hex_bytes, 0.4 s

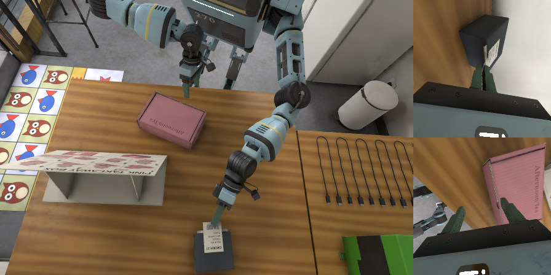R 1 773 565, 2 96 -28, -42 -25 -87, 80. L 91 805 68, -36 53 -76, -24 -85 -47, 4. Base. Camera 889, 7 91 41, 100 -8 0

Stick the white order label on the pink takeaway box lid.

80080080080080080045B8098447BE800800800FFF800800800
